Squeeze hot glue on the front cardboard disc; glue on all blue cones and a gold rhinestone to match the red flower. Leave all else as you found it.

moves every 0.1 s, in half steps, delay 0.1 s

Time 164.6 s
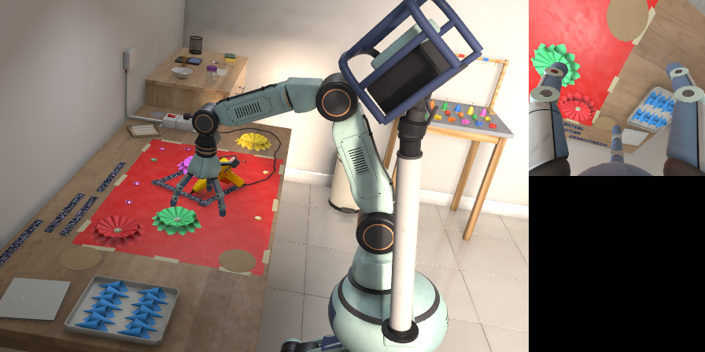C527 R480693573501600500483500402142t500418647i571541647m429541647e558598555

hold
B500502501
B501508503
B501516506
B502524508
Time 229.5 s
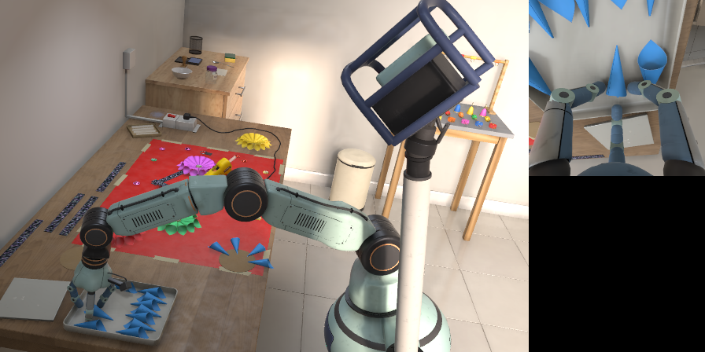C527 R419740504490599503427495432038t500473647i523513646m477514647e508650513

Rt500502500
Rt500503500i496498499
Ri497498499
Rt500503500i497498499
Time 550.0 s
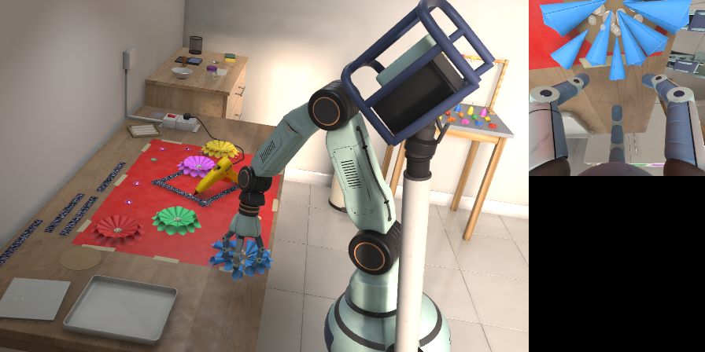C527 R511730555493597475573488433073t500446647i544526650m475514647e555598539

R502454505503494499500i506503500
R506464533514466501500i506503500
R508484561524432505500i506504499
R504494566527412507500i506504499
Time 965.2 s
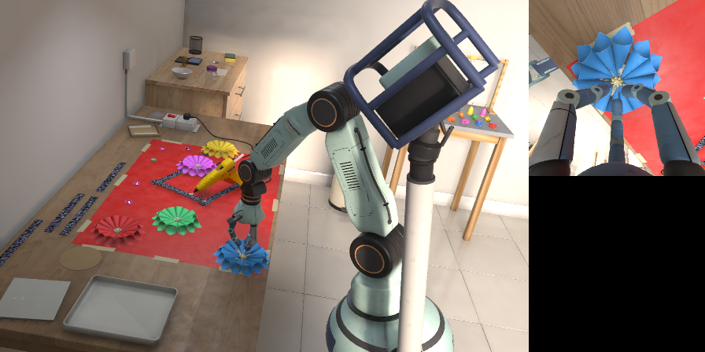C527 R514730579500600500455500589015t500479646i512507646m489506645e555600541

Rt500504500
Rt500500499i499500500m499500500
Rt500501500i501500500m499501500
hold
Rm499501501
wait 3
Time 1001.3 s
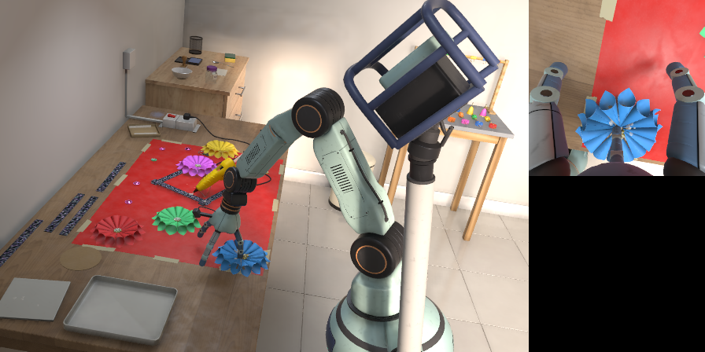C527 R493737575480598497535510593142t500418647i571541647m429541647e546606544

hold
hold
hold
R504502501
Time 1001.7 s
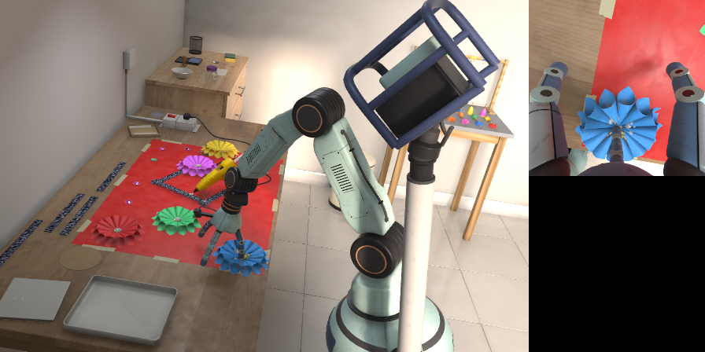C527 R493737575480598497535510593142t500418647i571541647m429541647e546606544

R506502502
R504500501
hold
hold
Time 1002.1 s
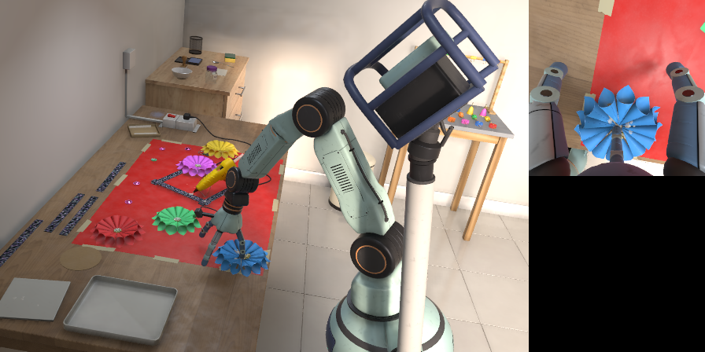C527 R494737576480598497535510593142t500418647i571541647m429541647e547606544

hold
hold
R502500501
R506500502
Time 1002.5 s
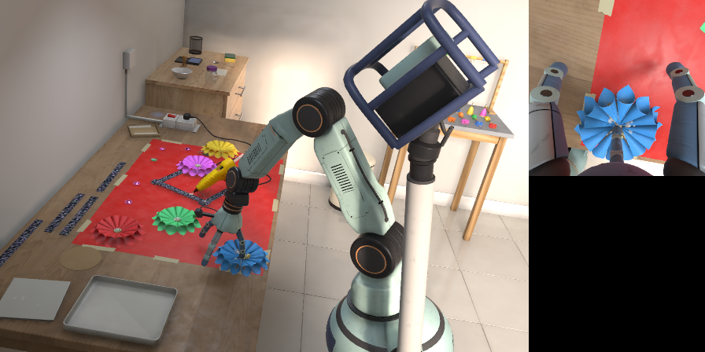C527 R494737576480598497535510593142t500418647i571541647m429541647e547606544

R507498503
R505498504
R505498504
R506498502
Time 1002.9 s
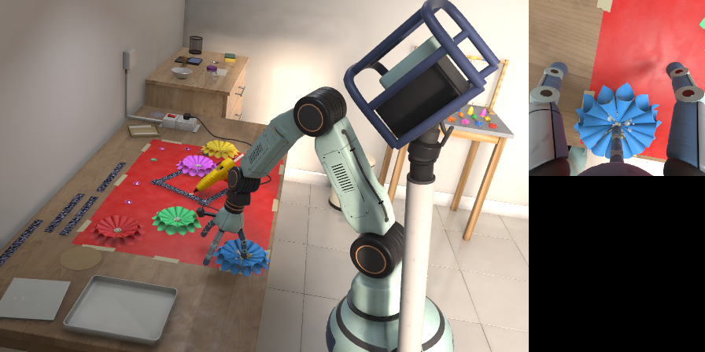C527 R495737577480598497535510593142t500418647i571541647m429541647e547605544

R504498501
hold
hold
hold
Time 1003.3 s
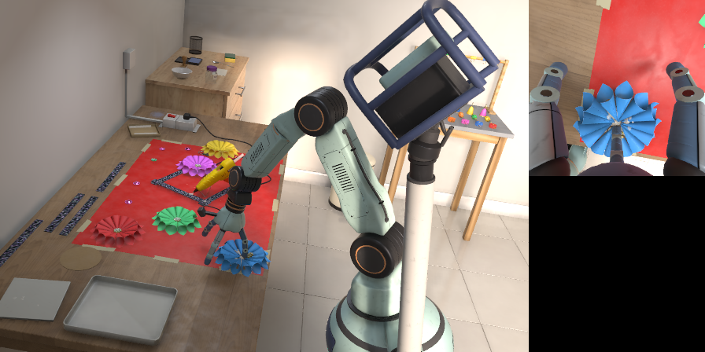C527 R496736577480598497535510593142t500418647i571541647m429541647e548605544

hold
hold
R500494500
R496484499
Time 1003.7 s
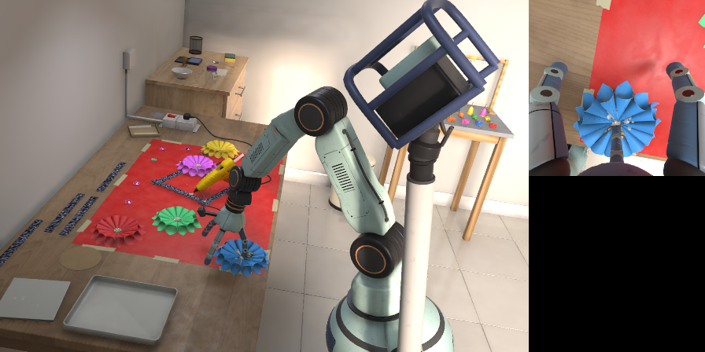C527 R496736577480598497535510593142t500418647i571541647m429541647e548605544

R481470493
R465460484
R452458479
R447462477
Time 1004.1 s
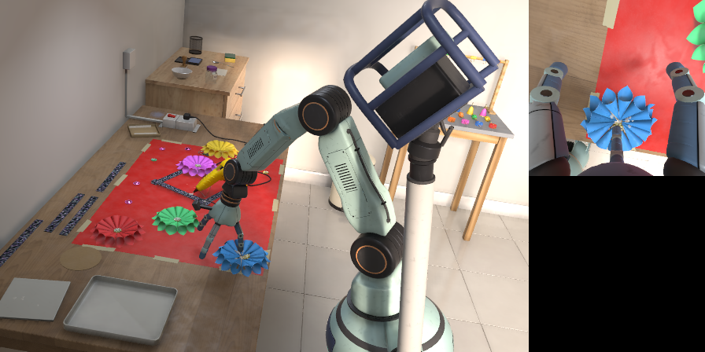C527 R489728574480598497535510593142t500418647i571541647m429541647e550603540

R447466477
R452470479
R467480485
R483490493
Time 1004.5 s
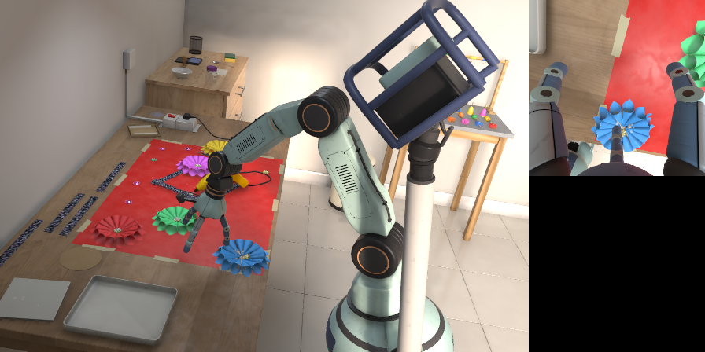C527 R479722570480598497535510593142t500418647i571541647m429541647e548603538

hold
hold
R500500500
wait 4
R507500503
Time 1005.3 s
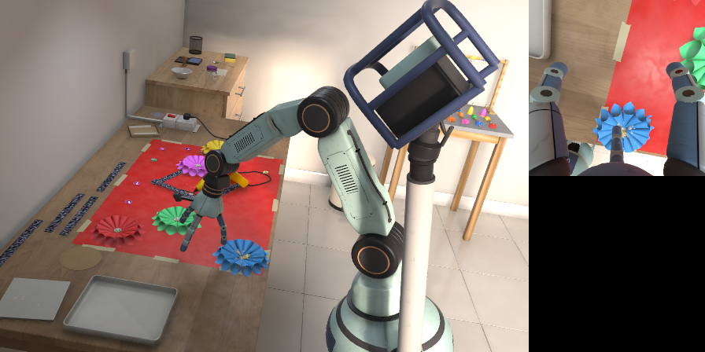C527 R479721569480598497535510593142t500418647i571541647m429541647e548603538

R519500506
R540502512
R558504517499498502500
R570508519
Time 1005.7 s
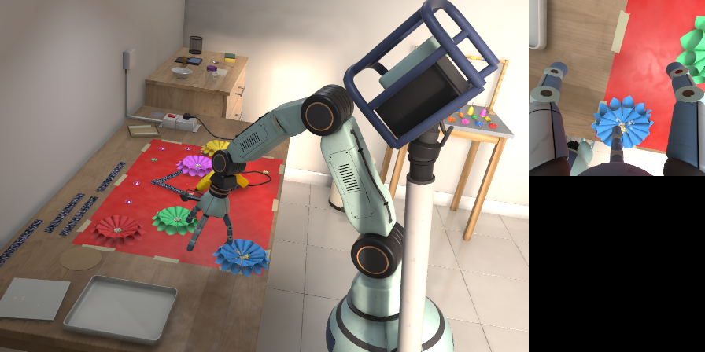C527 R487722572479598497535511593142t500418647i571541647m429541647e552601538

R571512522
R571518522
R567524520
R562526516
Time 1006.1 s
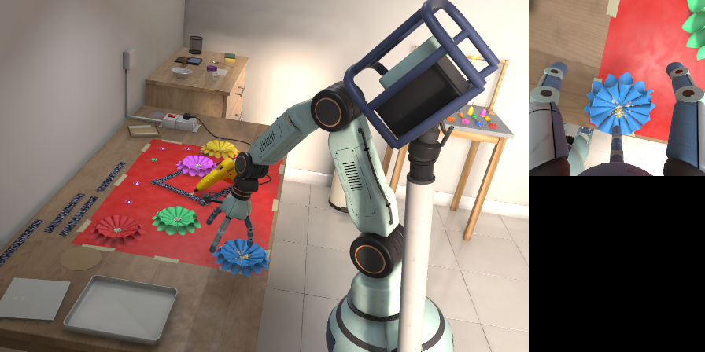C527 R502725576478598496534511593142t500418647i571541647m429541647e557598539

R558526517
R539516511
R521510506
hold
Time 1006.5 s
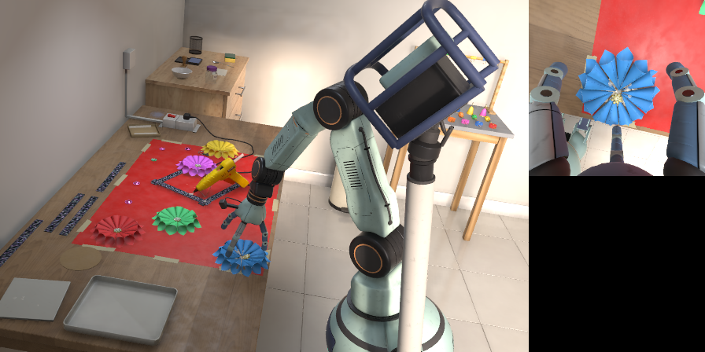C527 R511729579479598496534511593142t500418647i571541647m429541647e558598541

hold
hold
hold
hold
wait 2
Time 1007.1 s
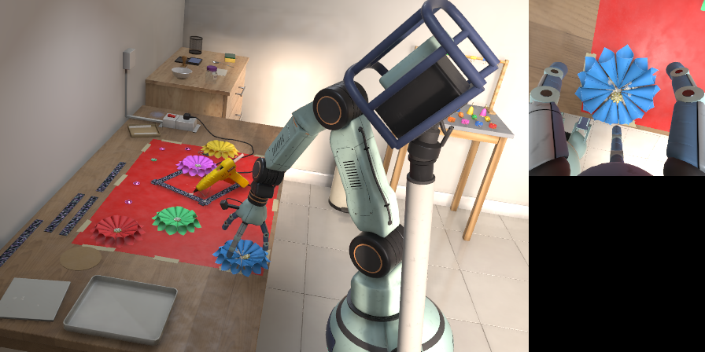C527 R511729579479598496534511593142t500418647i571541647m429541647e558598541

R481502494
R462508492
R464518492501500498500
R476524495
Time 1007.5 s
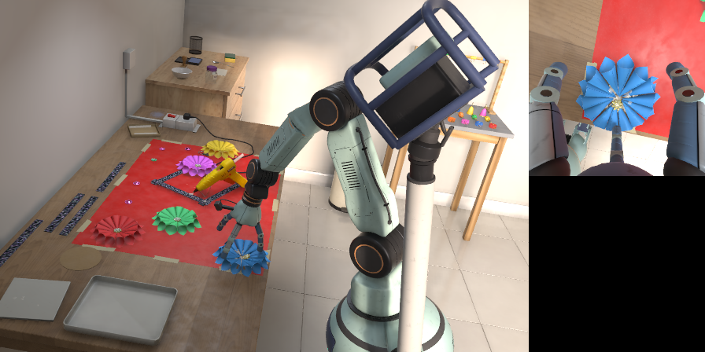C527 R506732577480598497535510593142t500418647i571541647m429541647e555600542

R484518498
R487510499
R490504498
R490504498m501500500
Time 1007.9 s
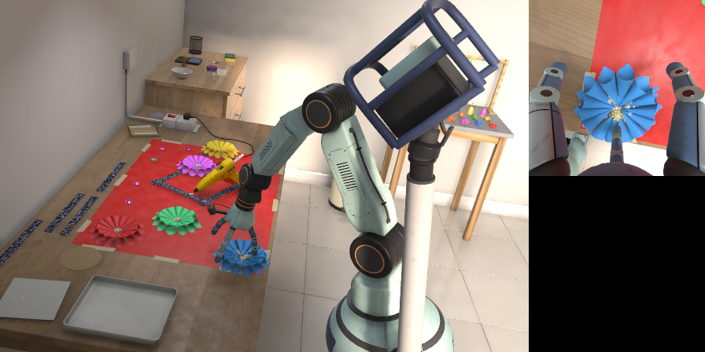C527 R503734577480598497535510593142t500418647i571541647m429541647e552602543

R488506497
R487506499
R487506499
R489504500m500499500
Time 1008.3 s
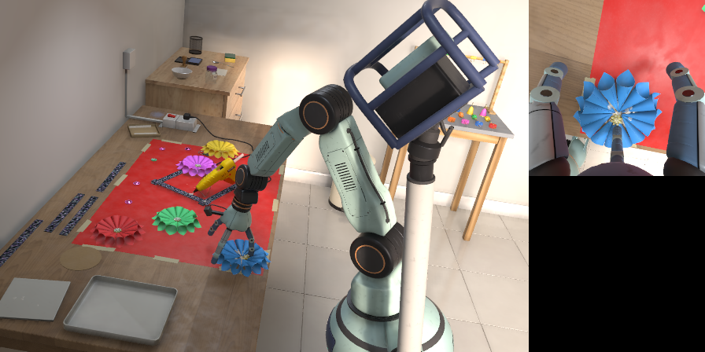C527 R500735577480598497535510593142t500418647i571541647m429542646e550603543

R494502500
Rm501498501
R500494500
R504486500
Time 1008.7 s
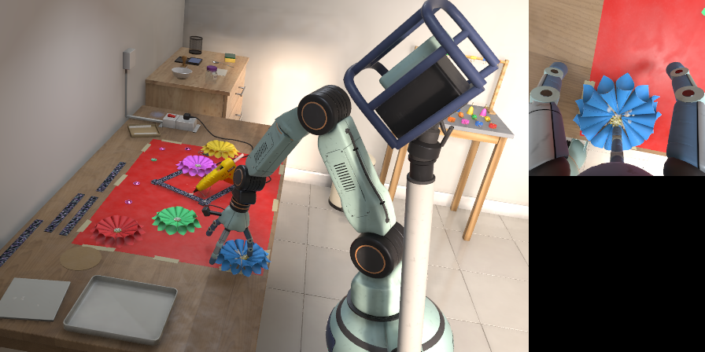C527 R499735577480598497535510593142t500418647i571541647m428541646e550603543

R511484500
R520488504
R542486508m500501500
R558480510
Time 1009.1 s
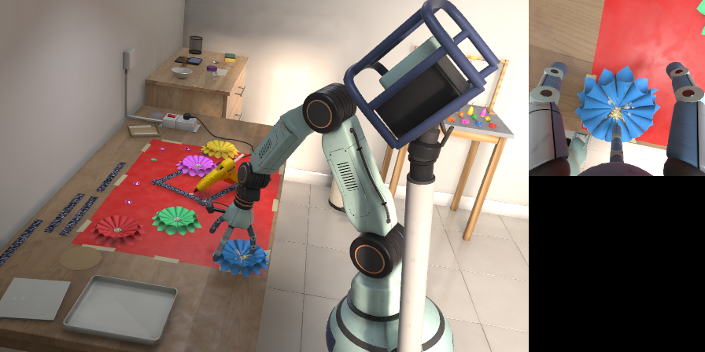C527 R504732578480598497534510593142t500418647i571541647m429540647e554601542

R549482507
R526490504
R508498501
hold
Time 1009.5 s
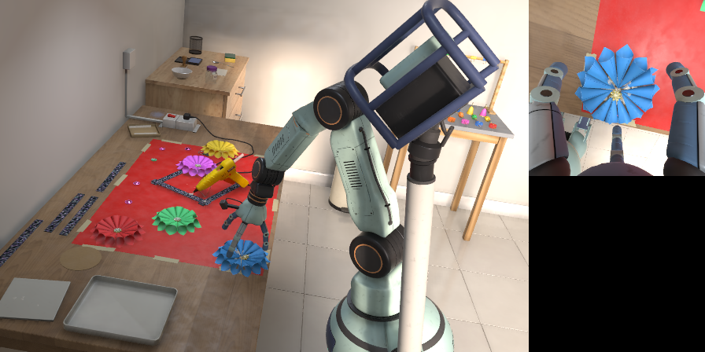C527 R511729579479598497534510593142t500418647i571541647m429541647e558598540

hold
hold
hold
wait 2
R492502499
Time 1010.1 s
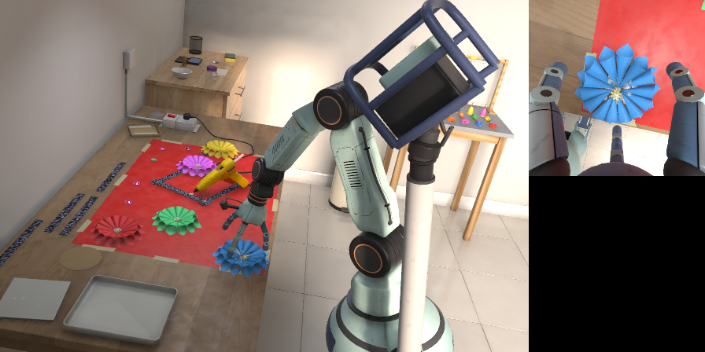C527 R511729578480598497534510593142t500418647i571541647m429541647e558598540

R480504496
R460512493
R450520491500502500500
R464522492
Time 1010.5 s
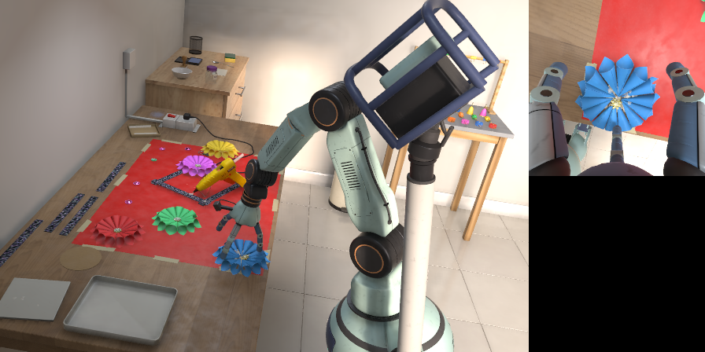C527 R504732577480598497535510593142t500418647i571541647m429541647e554601542

R486516497
R498508499
hold
hold
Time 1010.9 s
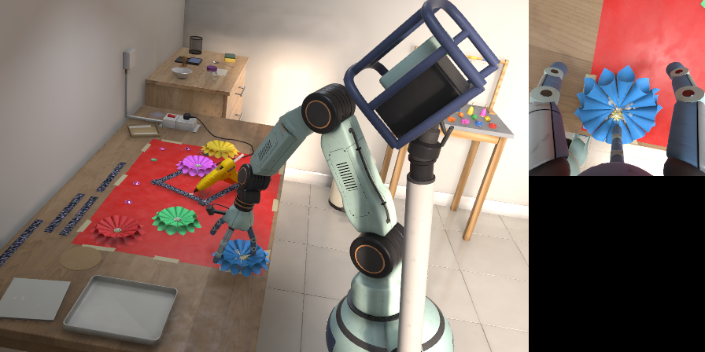C527 R502734577480598497535510593142t500418647i571541647m429541647e552602543

hold
R494504500m500499500
R489506500
R492506499m500499500
